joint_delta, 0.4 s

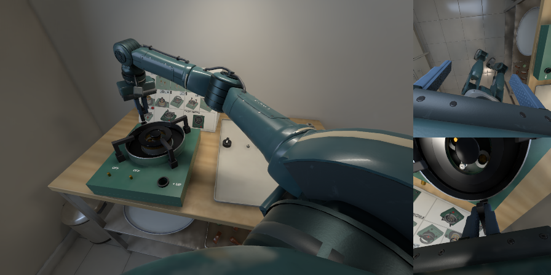R joints 89 22 -72 52 73 -94 -149, 650 -213 1030, 18 0 -98, 8 100 1, 11. L joints 156 57 -116 116 -47 104 -105, 310 251 1210, 0 0 -100, 34 -94 0, 110. Torso joints 395. Base. Head -41 40. Camera 94 -56 1333, 58 -50 -64, -65 -76 0

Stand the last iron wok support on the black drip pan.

R497488496479498500491489 B500500500
